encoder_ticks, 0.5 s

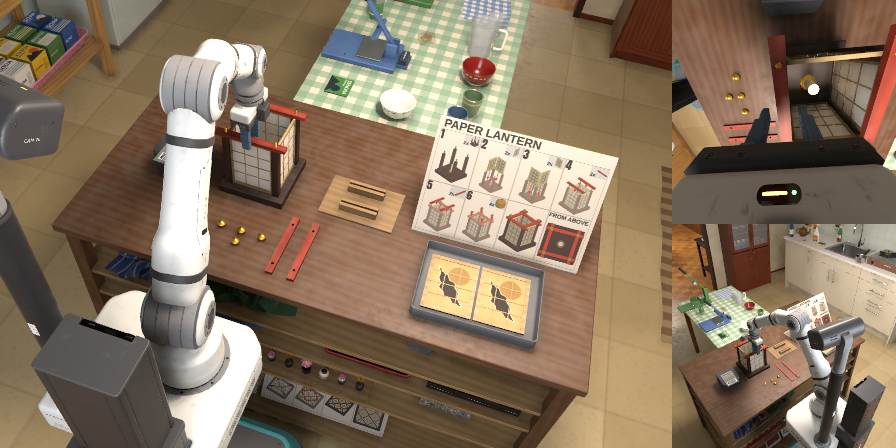R joints -9 27 97 0 55 101, 595 89 199, 0 0 -100, 100 -2 0, 40. Torso joints 490. Base. Camera -476 -407 1282, 63 16 -76, 31 -95 6
1940,2354,3157,2048,2679,3194,40,490,0,0,2048

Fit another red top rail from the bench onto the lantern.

1961,2292,3171,2053,2730,3079,40,490,0,0,2048
